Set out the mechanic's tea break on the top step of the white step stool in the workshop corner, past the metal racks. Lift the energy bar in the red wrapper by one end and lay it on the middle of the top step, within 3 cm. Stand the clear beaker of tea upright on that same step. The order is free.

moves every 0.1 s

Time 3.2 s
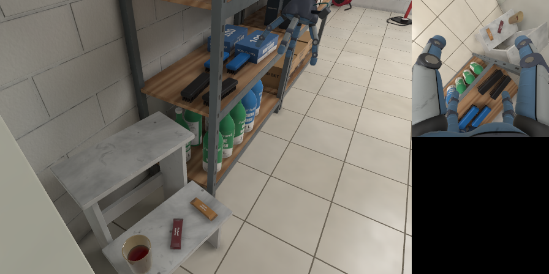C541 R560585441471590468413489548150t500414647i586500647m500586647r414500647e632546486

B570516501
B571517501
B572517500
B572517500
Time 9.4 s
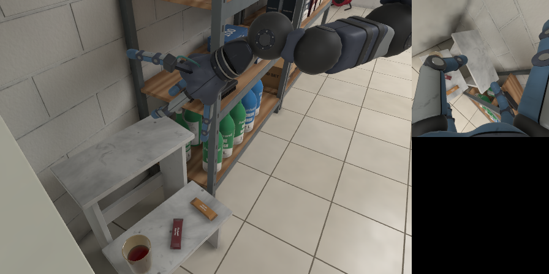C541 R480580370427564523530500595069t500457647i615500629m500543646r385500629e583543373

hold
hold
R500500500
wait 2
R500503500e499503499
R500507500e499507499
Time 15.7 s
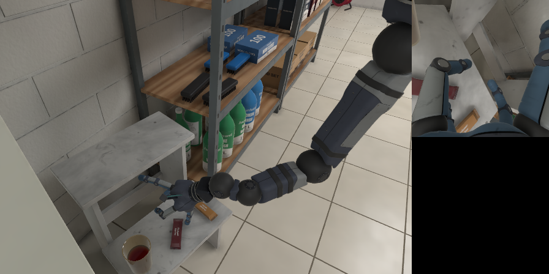C541 R466686381428564525532500595046t500469645i613500630m500531645r387500630e574636376

R477500499t500498501i501500500r499500500
R478500498i502500498r498500499
R479500496
R480500493
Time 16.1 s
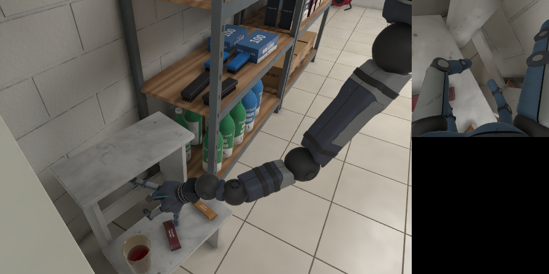C541 R457686380428564525532500595050t500467646i613500631m500533647r386500629e565632374

R480499490i504500497
R482500488i504500496r499500499
R484500487
R486500487i501500499
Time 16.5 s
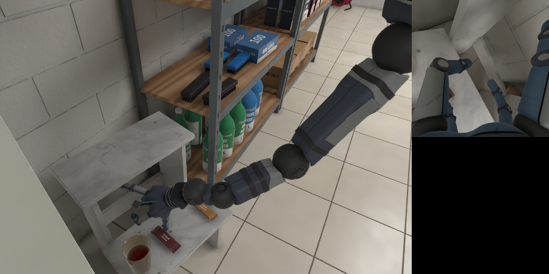C541 R449686376428564525532500595050t500467646i614500629m500533647r386500630e555625370

R487500487
R489500487
R492499489
R495497492
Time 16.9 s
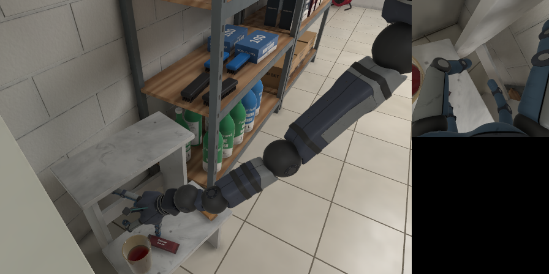C541 R444686370427564525532500595050t500467646i615500629m500533647r387500630e548618366

R499494497
R502491500
R510492498498501501500
R519493494495503502500
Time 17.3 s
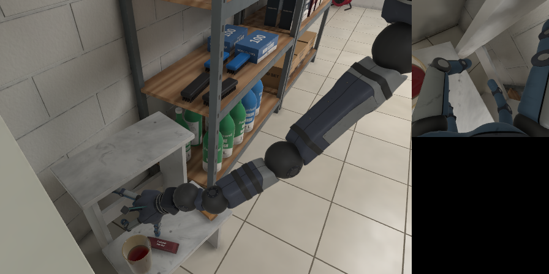C541 R445682369427564524533501594050t500467646i615500629m500533647r387500630e551621366

R532495489494504503500
R542494485496504504500
R543493483500503503500
R537492483503502500500
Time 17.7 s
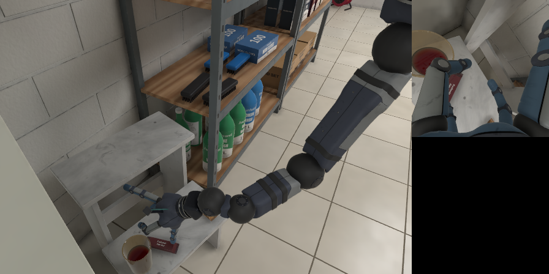C541 R461679364426562524537508592050t500467646i615500629m500533647r387500630e567631366

R527496486503501497500
R520505488503500495500
R521517486502500494500
R523526481501500494500
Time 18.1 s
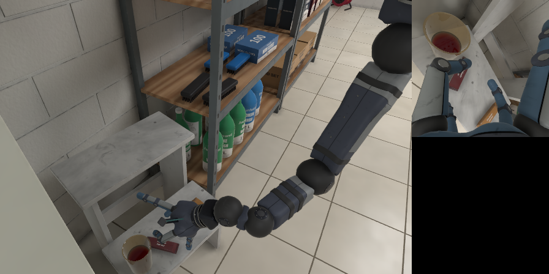C541 R472682358430566527538503593050t500467646i615500629m500533647r387500630e572632363

R524530479500501494500
R523528479500501495500
R517521484500500497500
R512514490
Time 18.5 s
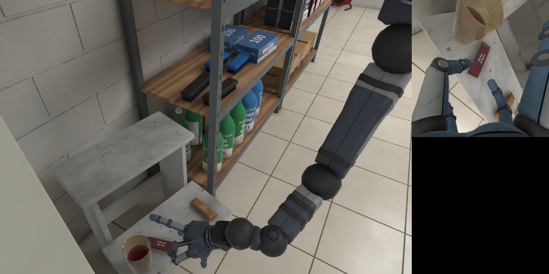C541 R481693349434570528539500592050t500467646i615500629m500533647r387500630e574632359

R506507496
hold
hold
R498503501500498500500
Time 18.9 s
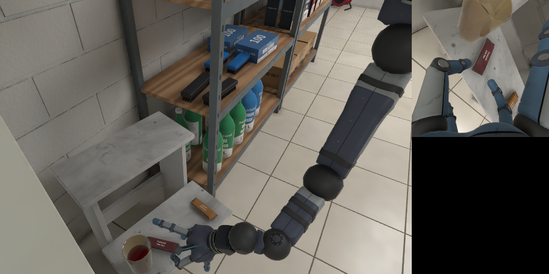C541 R483695348434570527538500592050t500467646i615500629m500533647r387500630e575632358

R496506504500495501500
R494511509501492502500
R492514511501491503500
R491517510501492503500
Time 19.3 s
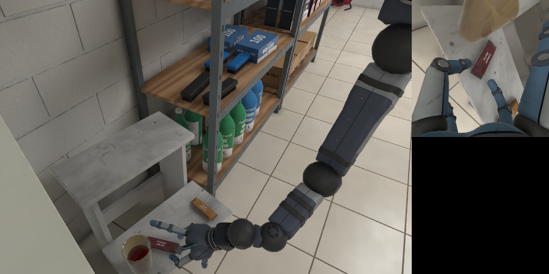C541 R480699351430568522529499596050t500467646i615500629m500533647r387500630e576634363

R491518508500494502500
R494515505
R496509503
R498504500
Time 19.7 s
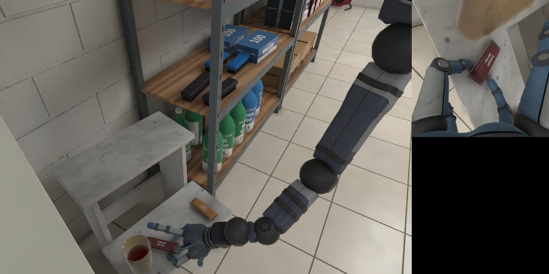C541 R477705353428567518524500597050t500467646i615500629m500533647r387500630e575634365

hold
hold
hold
Rt500503500m500496500
Rt500505500m500494500
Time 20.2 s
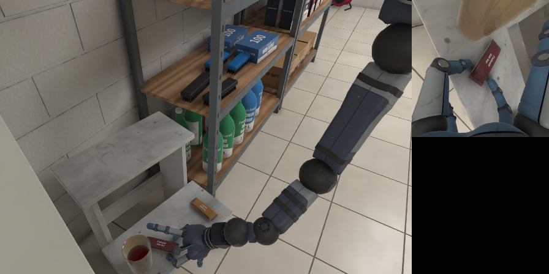C541 R477705353428567518524500597047t500468646i615500629m500532647r387500630e574634365

hold
Rt500505500m499494499
Rt500505500m500494499
Rt500505500m500494500
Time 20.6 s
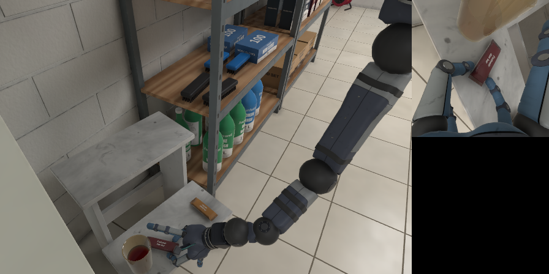C541 R477705353428567518524500597034t500474647i615500629m500525646r387500630e574634365

Rt500505500m500495500
Rt500501500m500499500
Rt500505497i498500502m500492496r500500499
Rt500510495i494500505m500485492r503500502
